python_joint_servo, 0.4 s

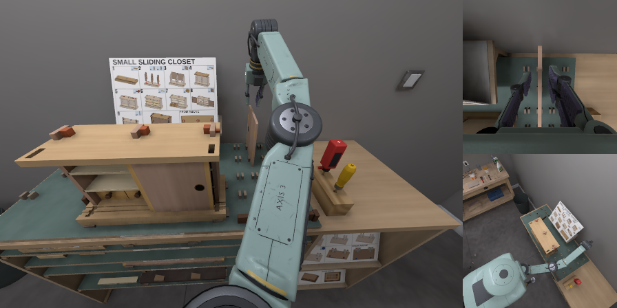R joints 32 117 -81 35 -83 97 7, 919 -137 288, 34 -1 -94, -1 -100 0, 32. Torso joints 617. Base. Camera 243 -5 510, 80 -4 -60, -6 -100 0
arm.servo_j([0.563, 2.039, -1.415, 0.612, -1.456, 1.692, 0.122])
arm.gripper.move(0.032)
torso.move(0.617)
base.move(0.000, 0.000, 0.000)

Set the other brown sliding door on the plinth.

arm.servo_j([0.573, 2.022, -1.418, 0.639, -1.459, 1.674, 0.138])
